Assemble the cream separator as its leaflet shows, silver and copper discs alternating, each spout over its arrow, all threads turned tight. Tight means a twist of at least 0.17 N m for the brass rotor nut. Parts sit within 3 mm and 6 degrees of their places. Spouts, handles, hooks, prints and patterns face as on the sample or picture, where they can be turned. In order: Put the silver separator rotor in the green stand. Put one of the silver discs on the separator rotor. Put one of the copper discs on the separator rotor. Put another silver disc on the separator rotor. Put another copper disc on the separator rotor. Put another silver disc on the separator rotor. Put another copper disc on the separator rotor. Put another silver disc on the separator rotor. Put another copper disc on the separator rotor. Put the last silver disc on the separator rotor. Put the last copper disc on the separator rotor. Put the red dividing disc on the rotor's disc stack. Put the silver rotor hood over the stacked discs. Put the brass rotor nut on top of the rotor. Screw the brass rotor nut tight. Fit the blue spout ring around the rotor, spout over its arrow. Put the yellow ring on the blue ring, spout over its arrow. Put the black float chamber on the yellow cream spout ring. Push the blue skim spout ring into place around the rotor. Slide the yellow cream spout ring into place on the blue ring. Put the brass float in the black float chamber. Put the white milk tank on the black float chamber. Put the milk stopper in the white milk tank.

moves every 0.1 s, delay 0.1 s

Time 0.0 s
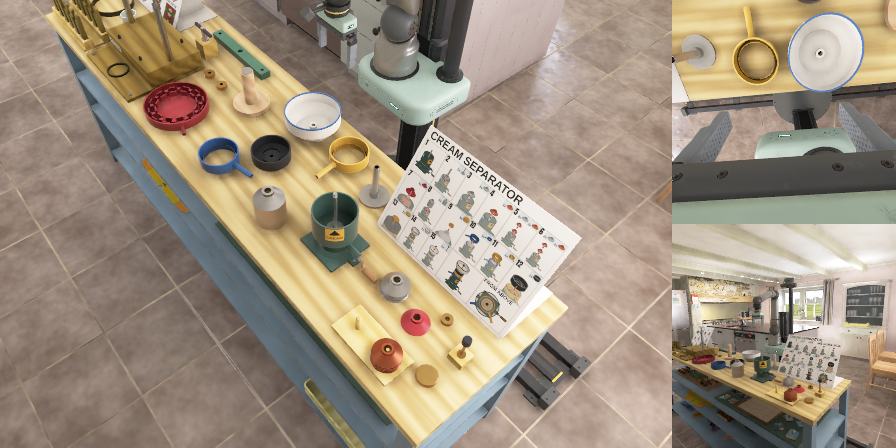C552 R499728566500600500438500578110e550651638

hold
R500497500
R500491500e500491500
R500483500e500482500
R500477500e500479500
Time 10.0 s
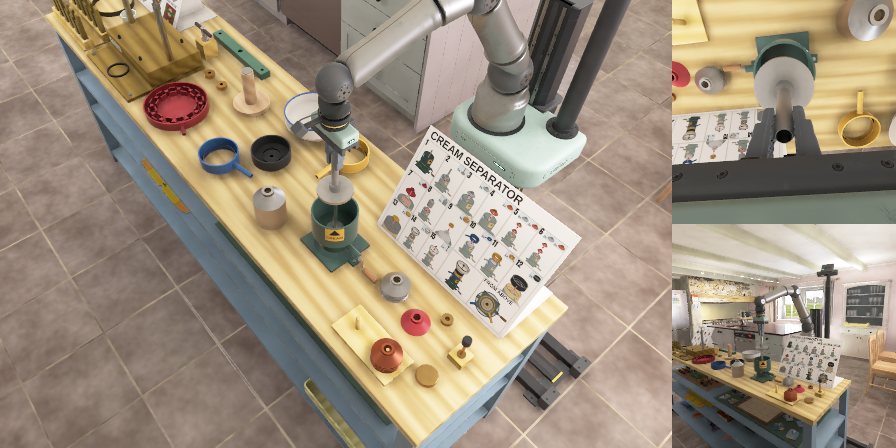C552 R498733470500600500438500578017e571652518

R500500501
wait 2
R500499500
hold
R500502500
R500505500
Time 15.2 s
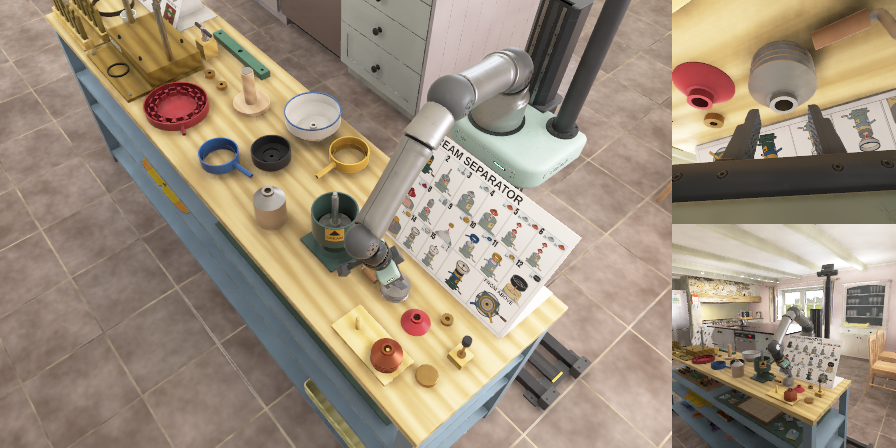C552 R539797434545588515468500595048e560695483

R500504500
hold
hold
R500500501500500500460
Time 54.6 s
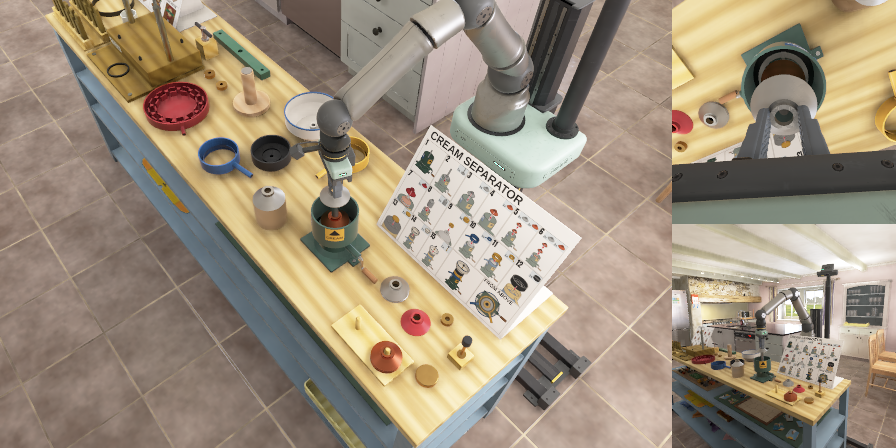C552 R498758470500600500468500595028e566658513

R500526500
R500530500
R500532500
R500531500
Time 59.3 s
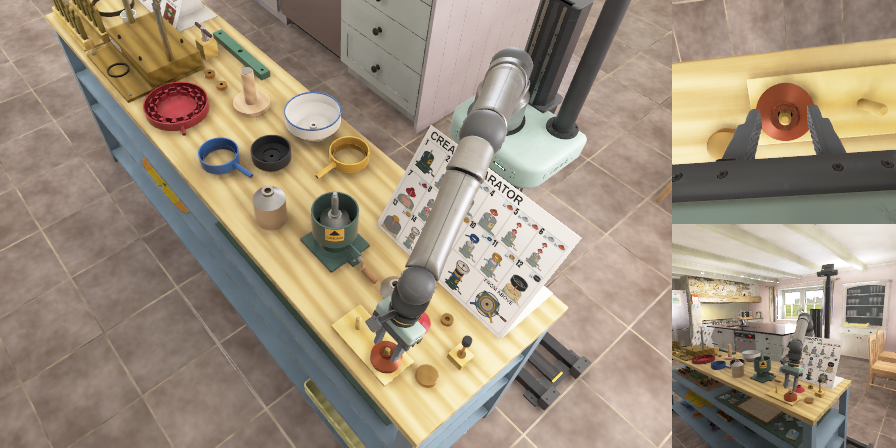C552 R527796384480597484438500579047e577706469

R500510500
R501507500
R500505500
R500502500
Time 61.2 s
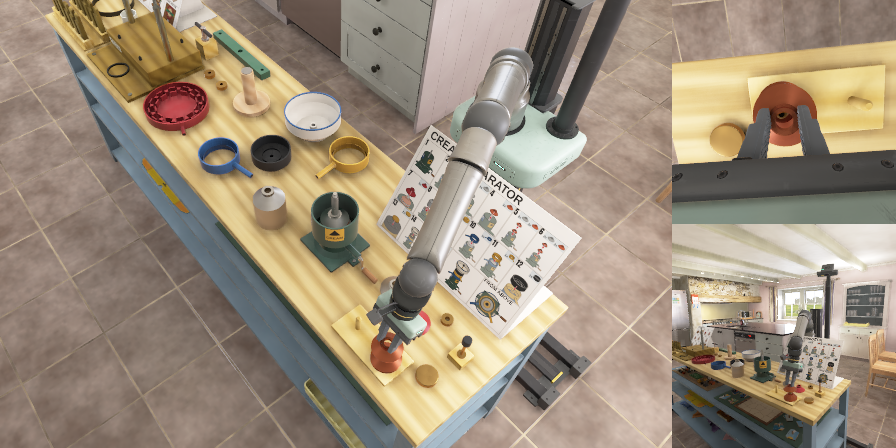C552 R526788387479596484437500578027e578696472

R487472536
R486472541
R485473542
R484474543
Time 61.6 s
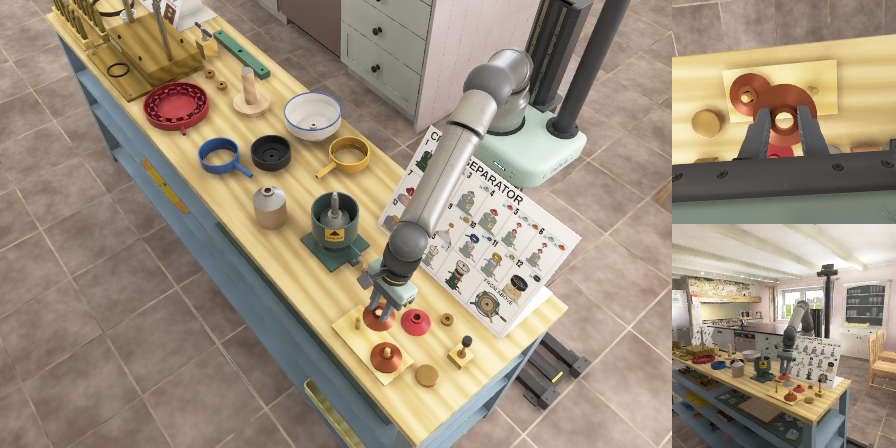C552 R520775404479596483437500578027e576677484

R484476543
R485476543
R485476543
R485477544
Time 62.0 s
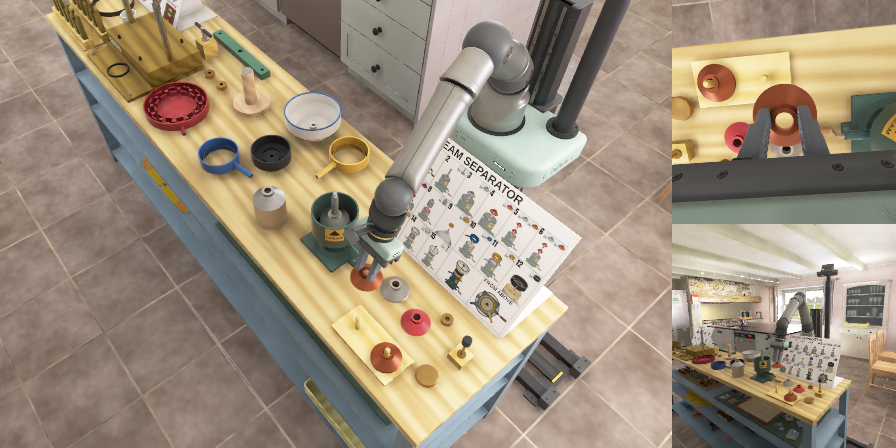C552 R513764423479596483437500578027e575664497

R484478544
R484478544
R484479545
R483481546
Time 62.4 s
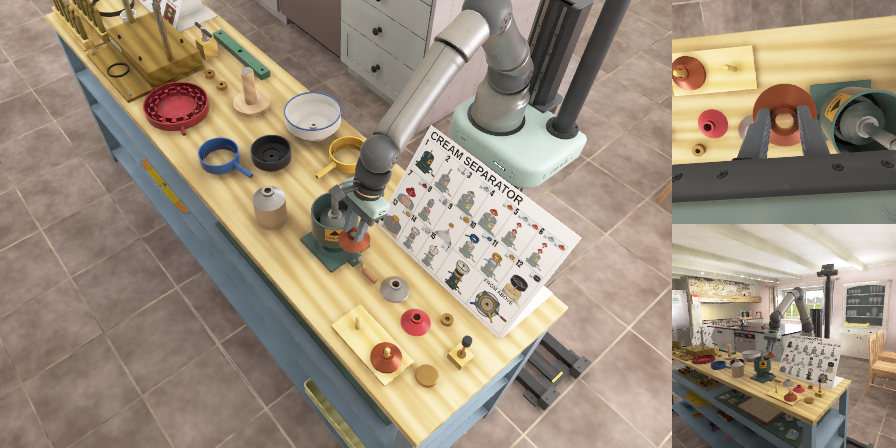C552 R506754443479596484437500578027e575654511

R483483546
R484487545
R486496539
R489504529
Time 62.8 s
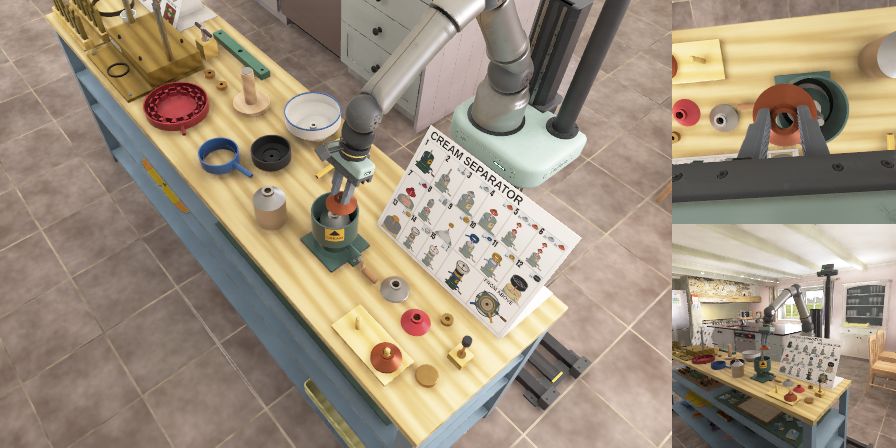C552 R499748463479596484437500578027e574649522

R494508516
R498508506
hold
R500502501
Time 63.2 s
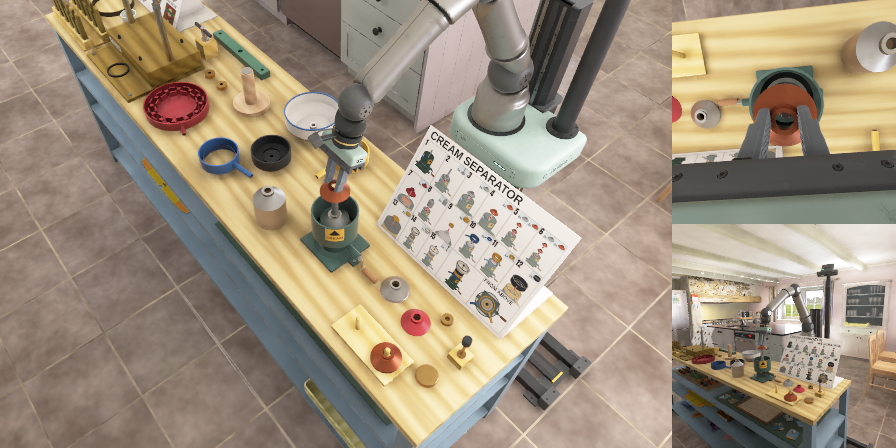C552 R497751469479596484437500578027e573649523

hold
hold
R500508499
R500516500
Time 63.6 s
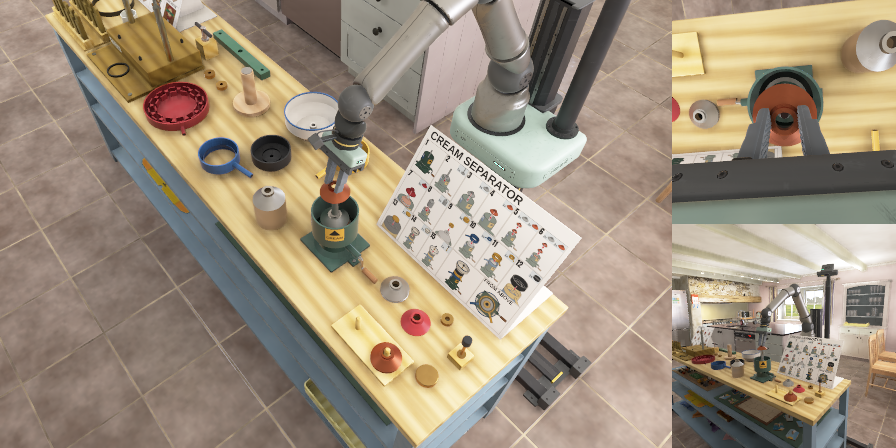C552 R497751470479596484437499578027e573649523

R499521500
R500522500
R500525500
R500527500
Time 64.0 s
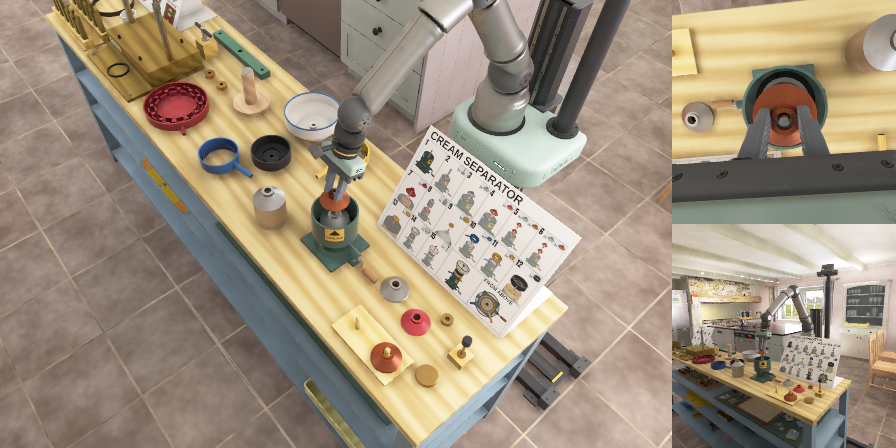C552 R497760470479597484437500578027e570652521

R500529500
R500528500
R500521500
R501512500
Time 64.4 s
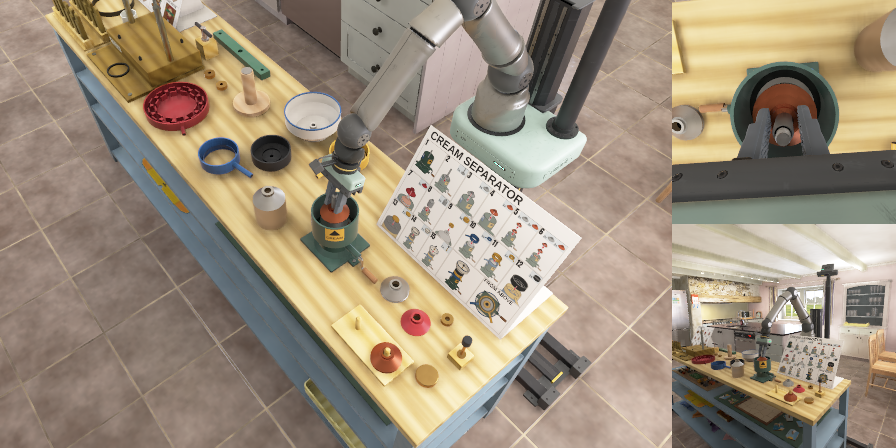C552 R497774470479597484437499578027e564657517

R501505500
hold
hold
R500500500500500499514
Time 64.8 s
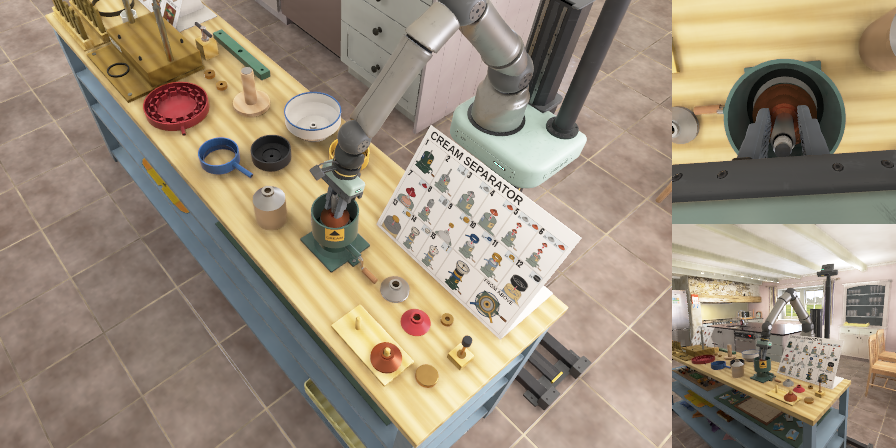C552 R497776470479596484437500578027e564658517

hold
R500500500500500500500
hold
R500499500
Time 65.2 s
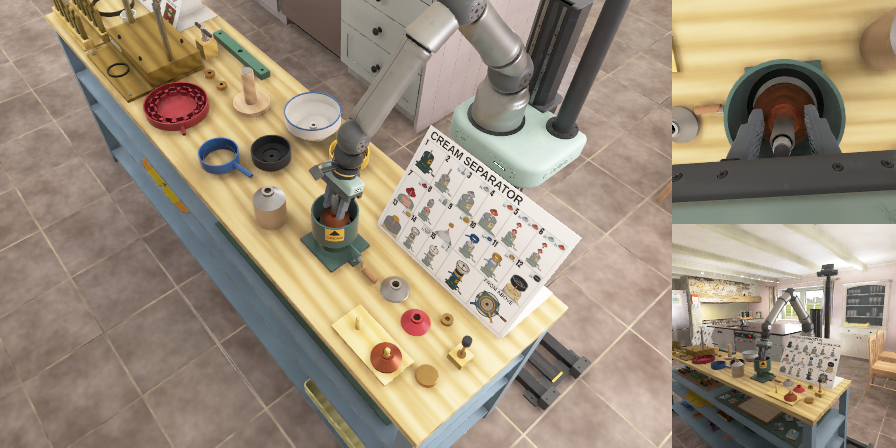C552 R497776469480597484437500578041e563658517

R500494500
R500487500
R500479500
R501471499
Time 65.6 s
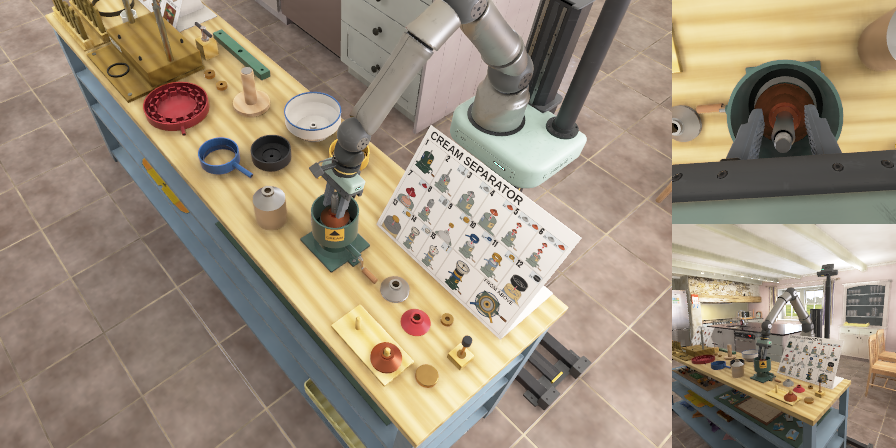C552 R497772470480597484437500578041e566655518

R504462496500501499500
R508456492501502499500
R518464484502505497500
R527479475503507496503
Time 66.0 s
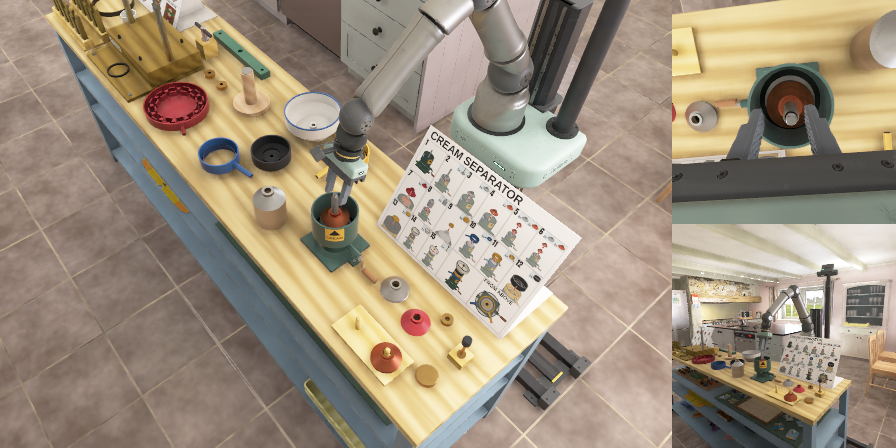C552 R500754467481597485440500580041e574650520

R531501471504508495500
R531519471504508495500
R529531473503507495500
R528536474502507495500
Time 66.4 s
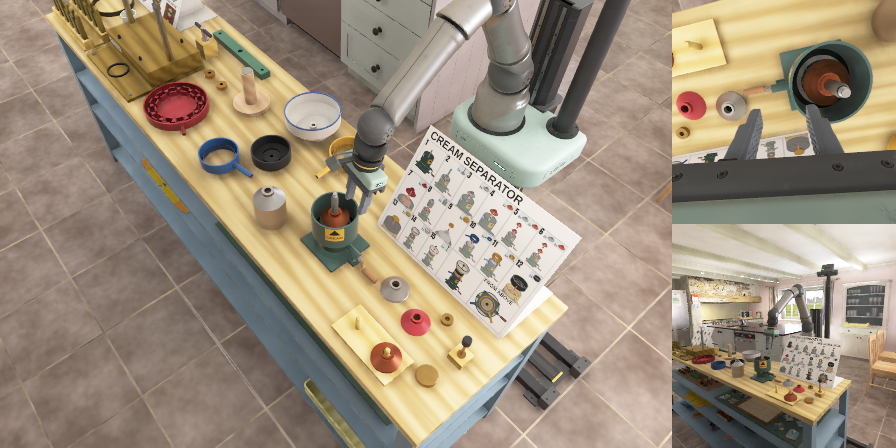C552 R513757454487599492449500586044e577653510

R527537476502507495500
R525538476502506496503
R524539477502506496500
R524540478502506496500
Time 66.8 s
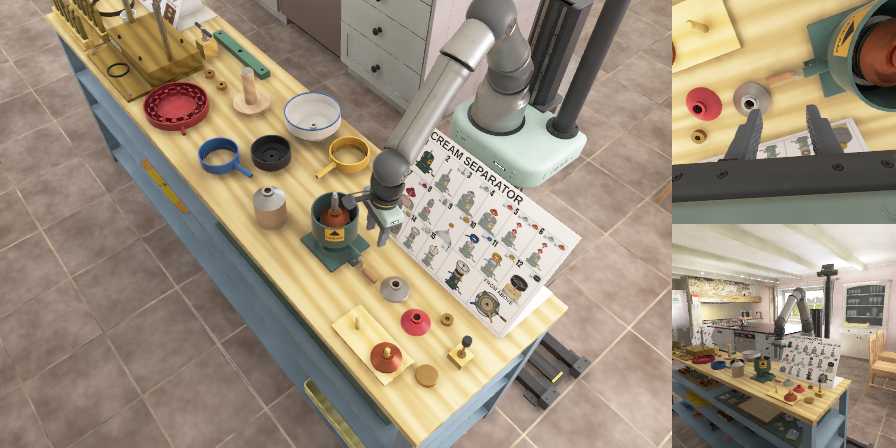C552 R525774443493600497459500591047e576662498

R523541480501506496500
R521542482501505496500
R515537486500504497500
R509530491500502499500
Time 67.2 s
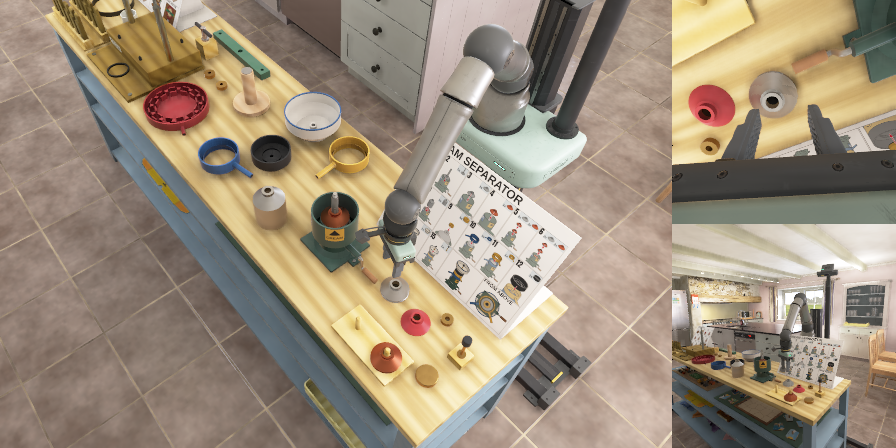C552 R535793435499600500467500594047e575674487

R505519496
R502511499
R500505500500500499500
hold
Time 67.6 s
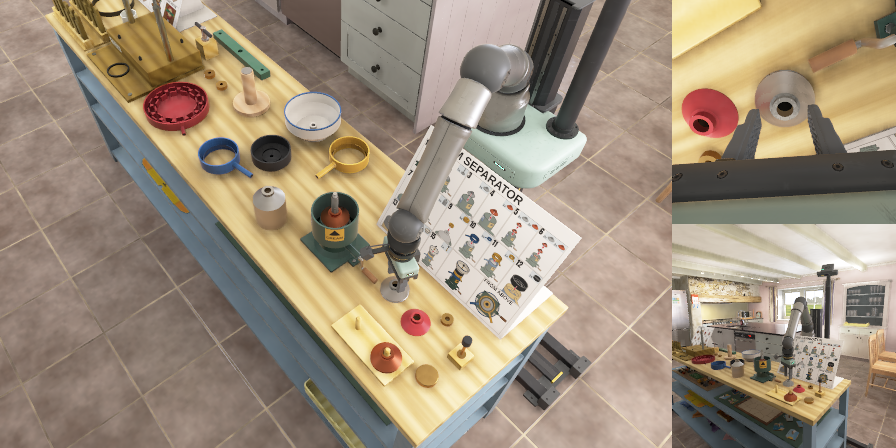C552 R537800433500600500468500595047e574677485

hold
hold
R500505501
R501511501
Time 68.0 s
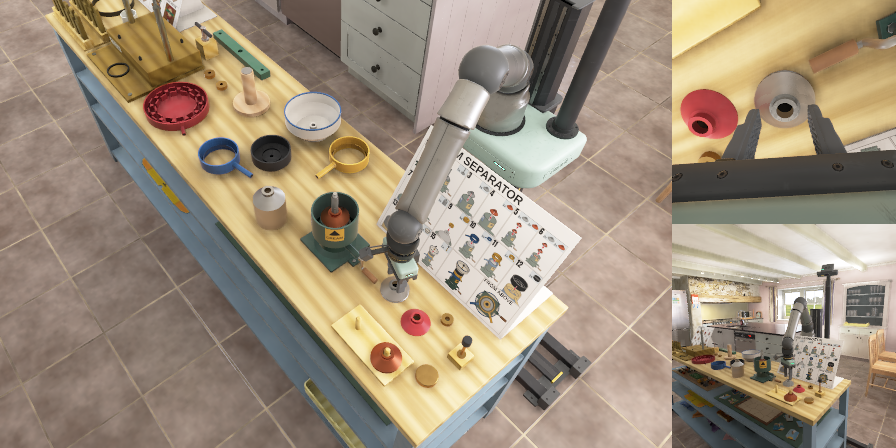C552 R537800433500600500468500595047e574678485

R501511500
R500508500500501501500
hold
R500502500500500500500
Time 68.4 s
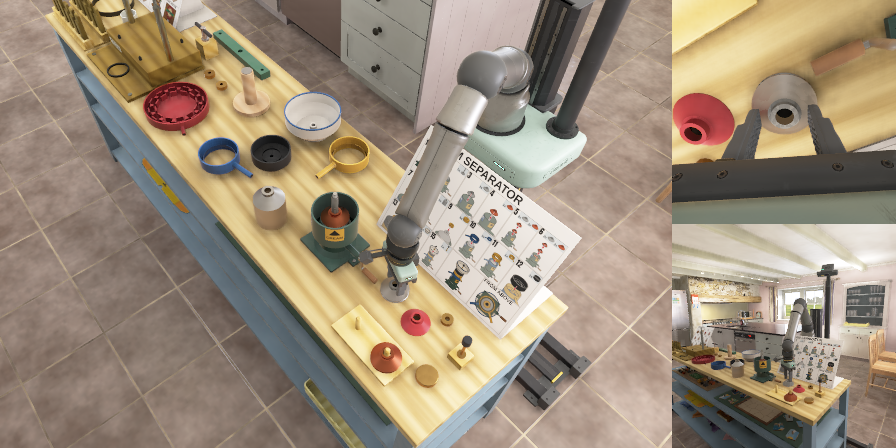C552 R537805433500600500469500595047e574680483

R500500500
R500500500500500500460
R500500500500500500460
R500500500500500500467
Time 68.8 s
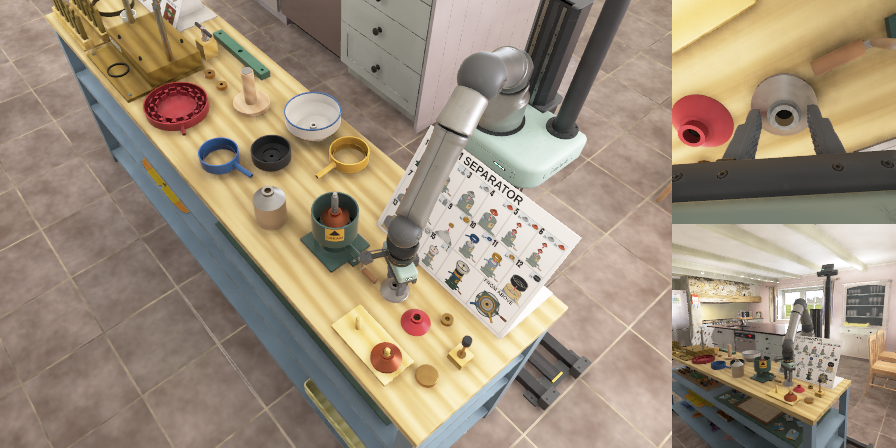C552 R537805433500600500469500595033e573680483

hold
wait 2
R500492500
R500483500
R500471501
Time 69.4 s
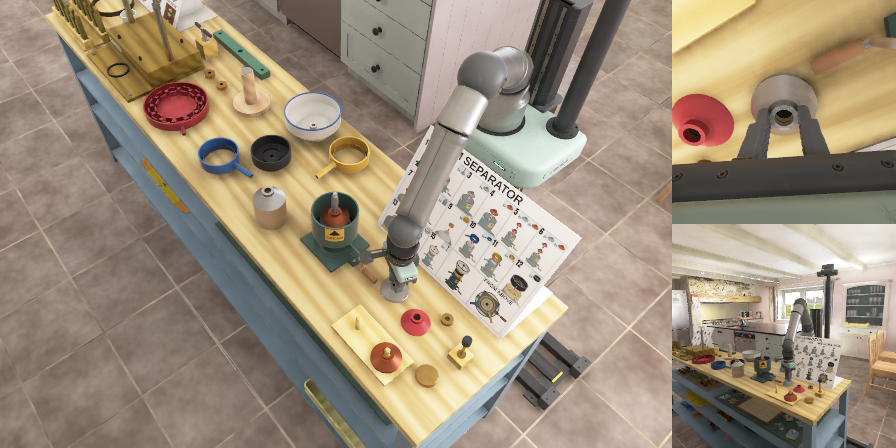C552 R537802433500600500469500595028e574678484

R498462501
R496454503
R494450506
R491450509
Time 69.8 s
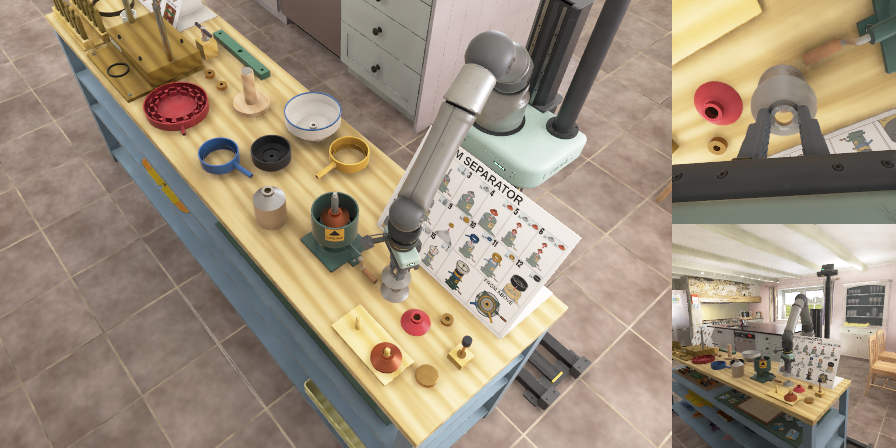C552 R536785434500600500469500595028e578667492

R487452512
R482454516
R478458521
R473465526
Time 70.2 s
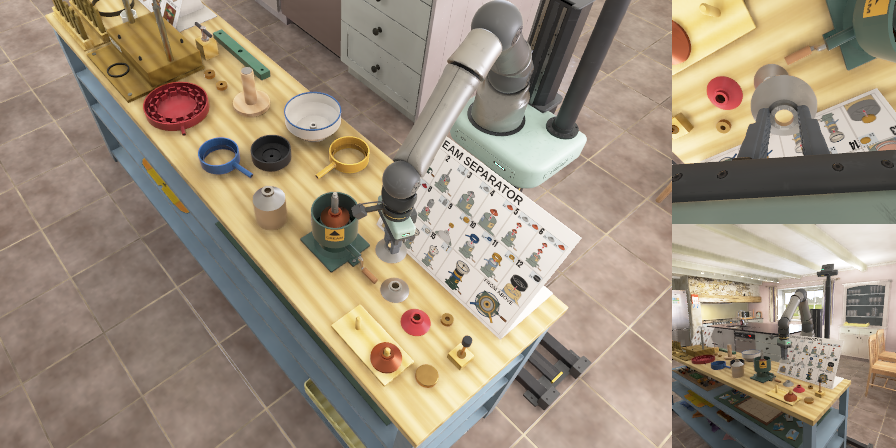C552 R530766440500600500469500595028e579660499

R470471529
R467478532
R465484534
R463488535
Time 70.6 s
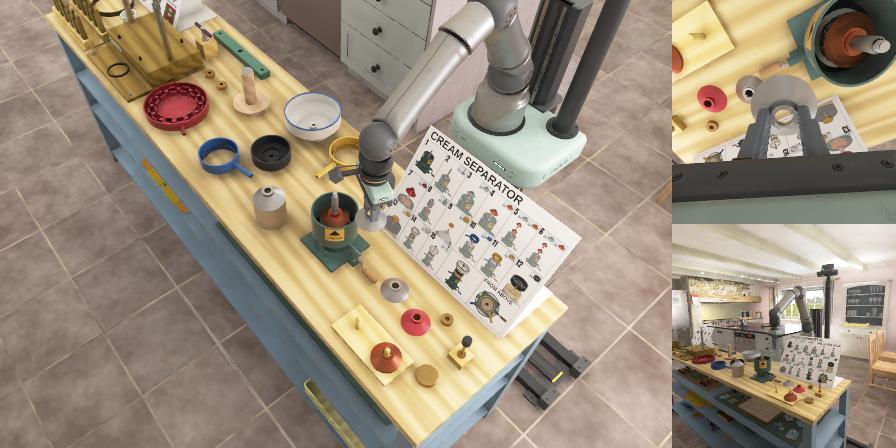C552 R515751454500600500469500595028e575654510

R463491535
R469498529
R477505522
R487508512
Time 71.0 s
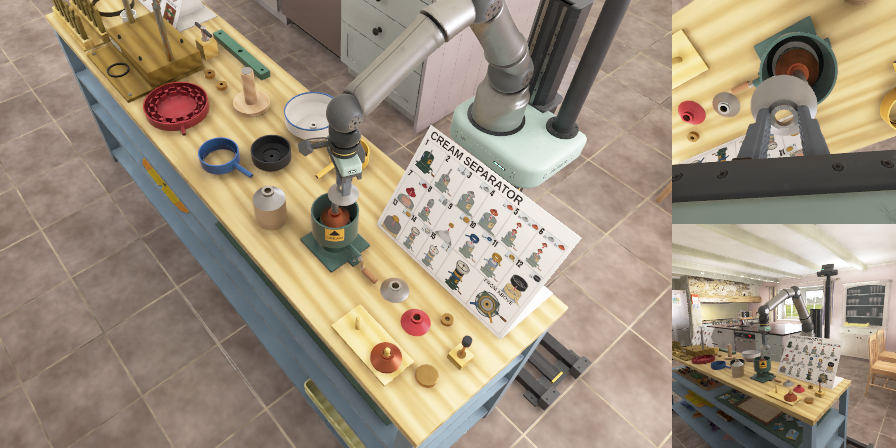C552 R500749468500600500469500595028e569655515

R495508505
R499505501
hold
hold
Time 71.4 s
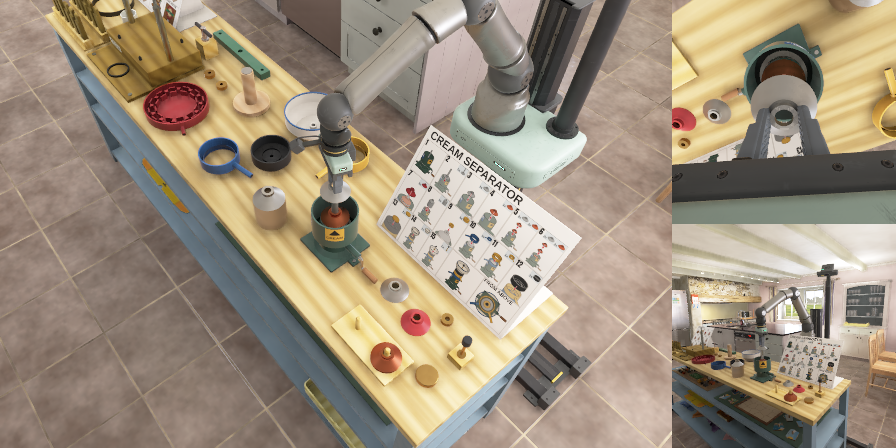C552 R498752471500600500468500595028e568656515

hold
R500508499
R500516499
R500521500
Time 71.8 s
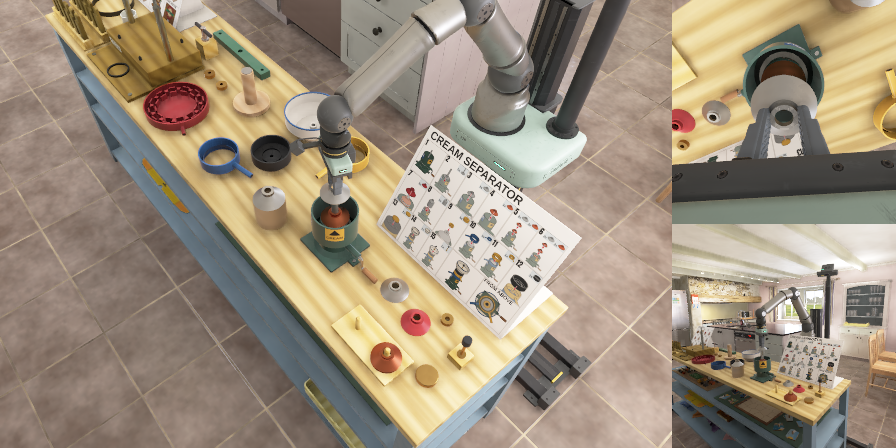C552 R498755470500600500469500595028e567657514

R500522500
R500523500
R500524500
R500526500e494510491
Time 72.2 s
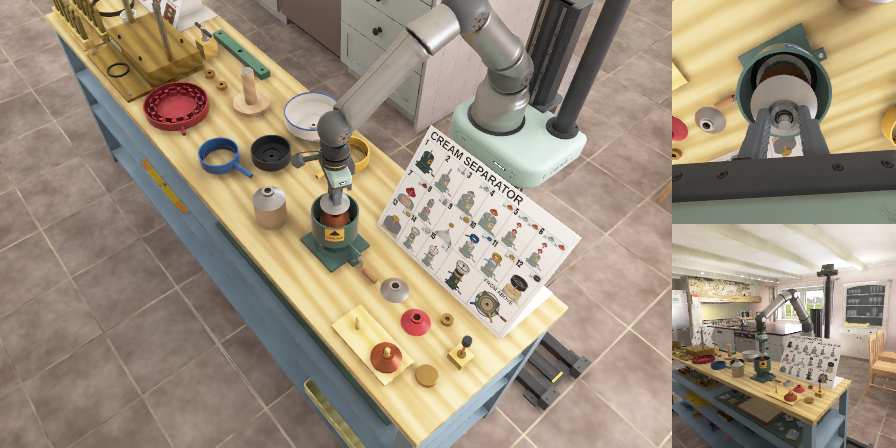C552 R498766470500600500469500595028e564661512

R500526500
R500520500
R500511500
R501505500
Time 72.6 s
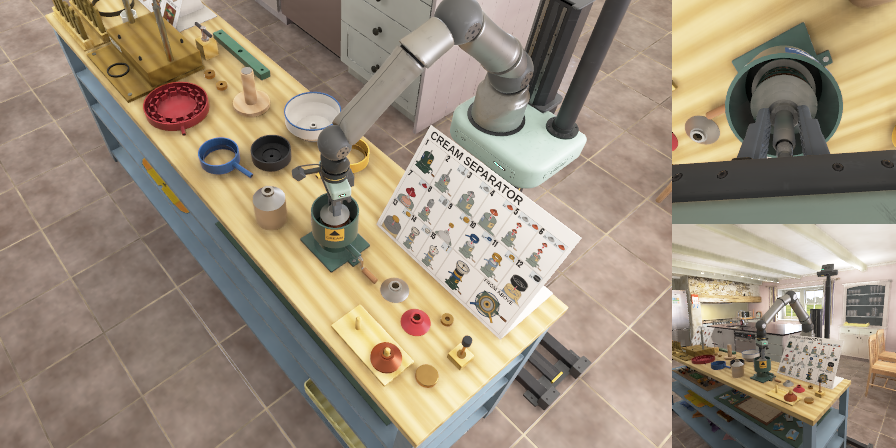C552 R498774470500600500469500595028e561664509

hold
hold
R500500500500500499513
hold
hold
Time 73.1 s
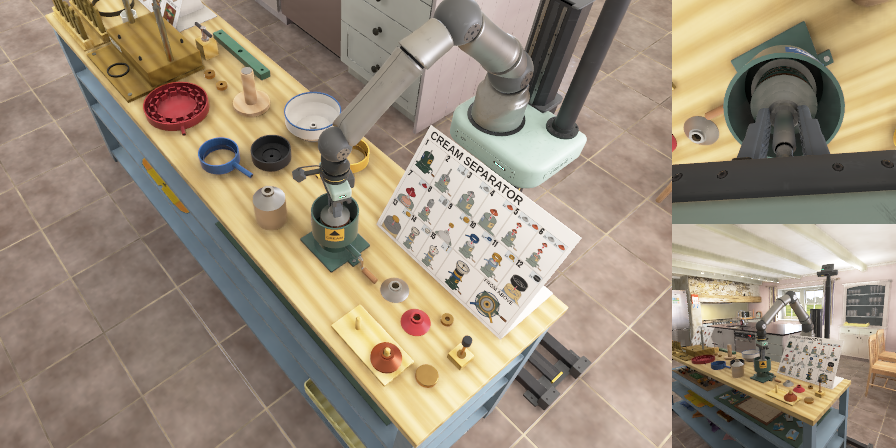C552 R498775470500600500469500595041e561664509

R500500500
R500496500
R500488500
R501475499
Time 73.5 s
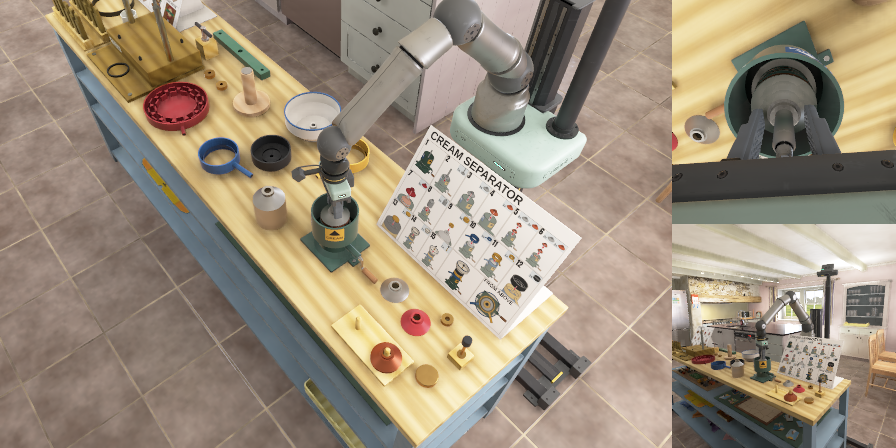C552 R498772470500600500469500595041e562663509

R501462497500500501500
R503455490500499501500
R506455482499498501500
R509468472499497502500
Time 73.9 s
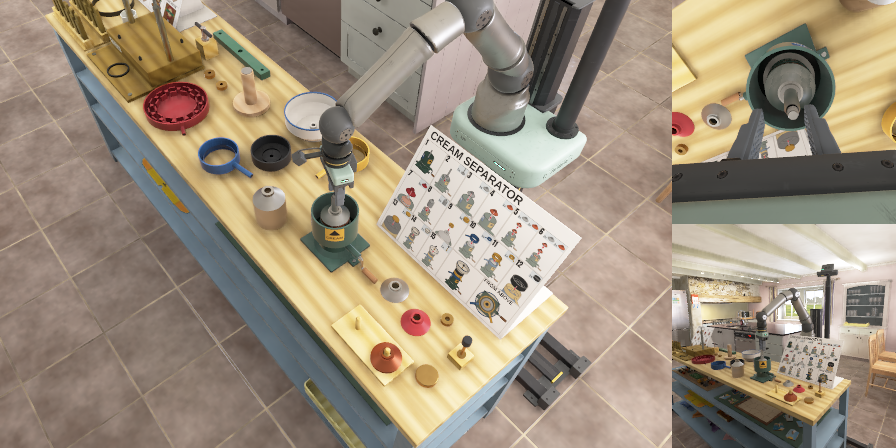C552 R499754466499600499467500594041e568657512

R513486462499495503500
R515504455499494504503
R515516455499495504500
R515522457498495503500
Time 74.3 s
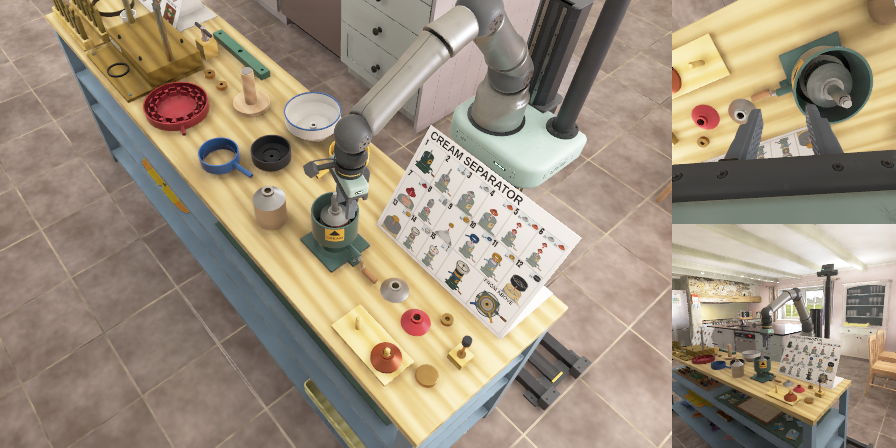C552 R506753448494600498460500592044e571660505

R514524458498495503500
R514525458498495504500
R514525458498495504500
R514524458498495503503
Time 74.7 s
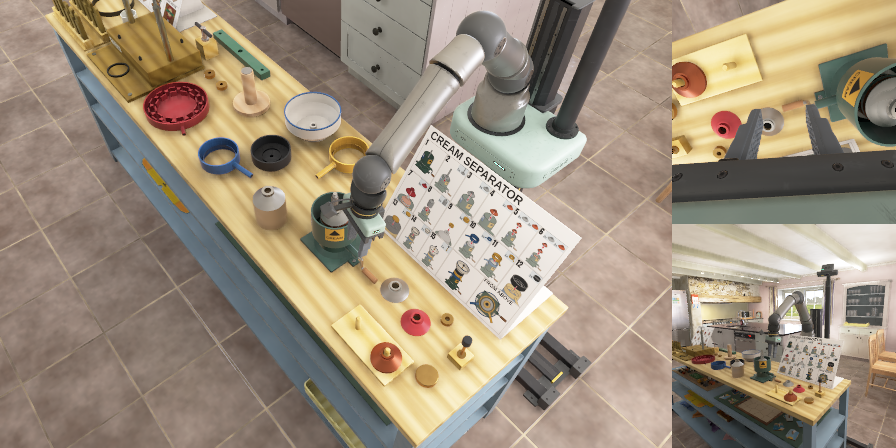C552 R512764429489599494453500588044e572668494

R514524458498495503500
R515525458498495503500
R515525458497495503500
R514524458497495504500
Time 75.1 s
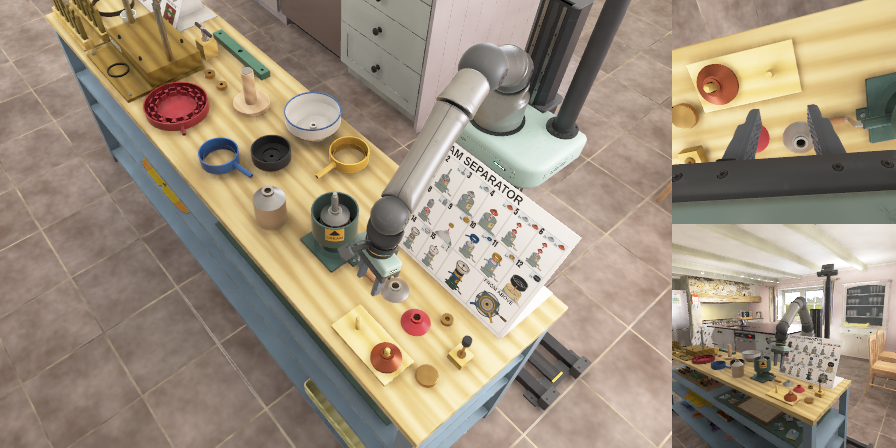C552 R518774412486599491447500585047e574677486

R514525459498495504500
R514527460498495503500
R513529461497496503500
R511529467498496502500
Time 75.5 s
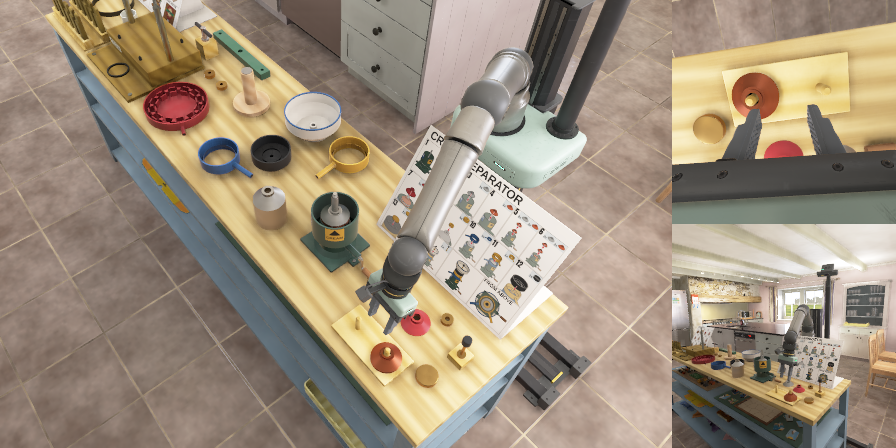C552 R525787392481597486440500580047e577696473

R508526476498497502500
R504520487
R502513494499499501500
R501508498500499500500
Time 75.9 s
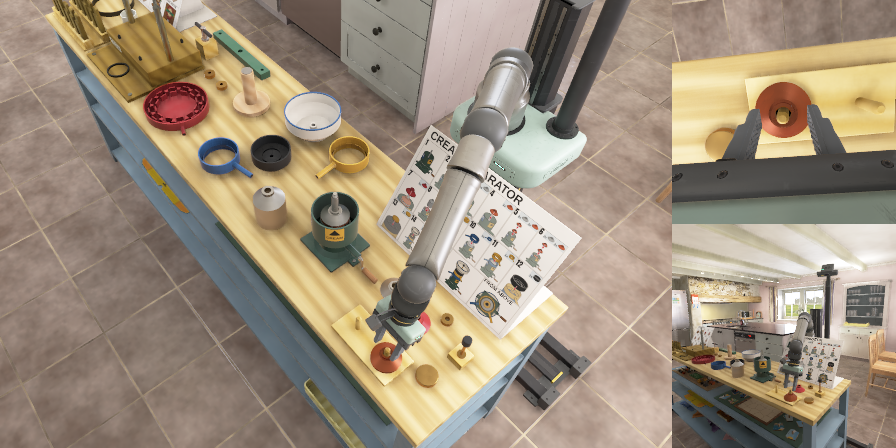C552 R527797385480597484438500578047e578706469

R500503499
hold
hold
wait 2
R500505501
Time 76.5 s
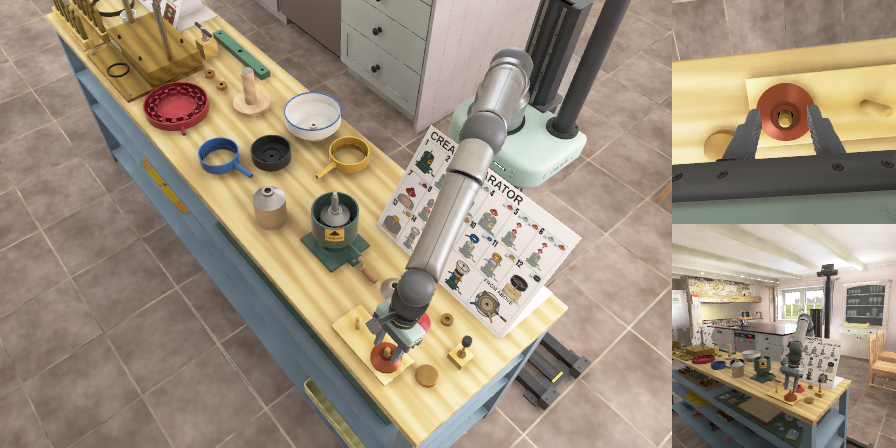C552 R527797384480597484438500578047e577707469

R500510501
R500510501
R500507500
R500504500
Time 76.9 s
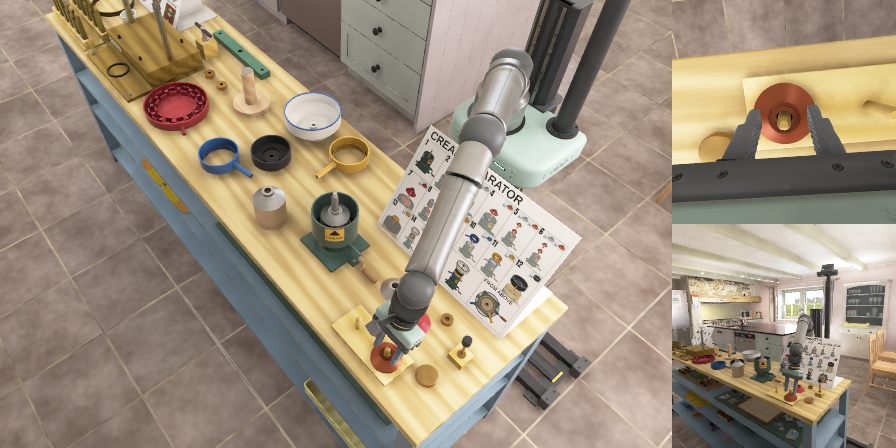C552 R527801385480597484438500578047e577709468

hold
hold
R500500500500500500460
R500500500500500500460
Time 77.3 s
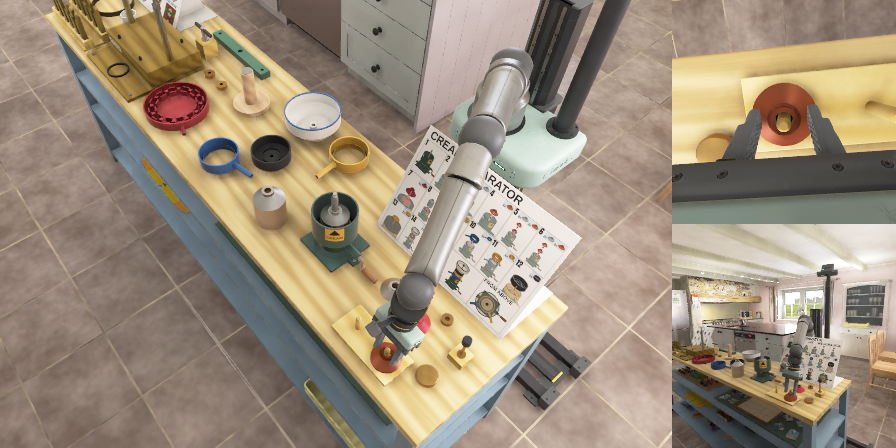C552 R527802385480597484438500578035e577710468

R500500500500500500465
hold
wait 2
R500492500
R500483500
